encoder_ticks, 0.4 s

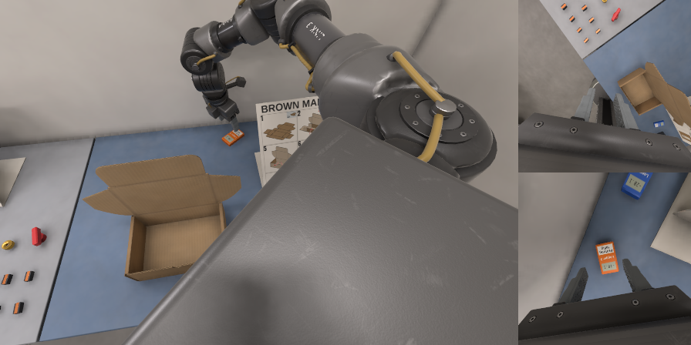R joints 89 40 -123 75 -65 -1 42, 552 -464 904, -2 -21 -98, -99 10 0, 63. L joints 128 20 -115 106 -70 31 -6, 498 161 1213, 0 0 -100, 1 -100 0, 34. Torso joints 845. Base. Head -52 57. Camera 93 -54 1527, 34 -42 -84, -78 -62 0
3057,2506,648,2896,1310,2033,2529,63,3501,2277,736,3256,1257,2396,1979,34,845,0,0,2048,1462,2700

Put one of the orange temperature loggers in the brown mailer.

3037,2504,648,2883,1324,2028,2529,63,3501,2277,735,3256,1257,2396,1979,34,845,0,0,2048,1462,2700
